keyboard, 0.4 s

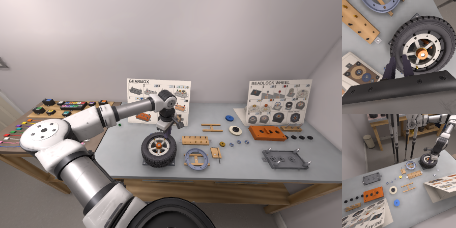R -18 514 412, 0 100 0, -54 0 -84, 19. Base. Head 0 42. Camera 627, 0 67 74, 100 0 0

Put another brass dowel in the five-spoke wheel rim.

> d85 f15 w10 q15
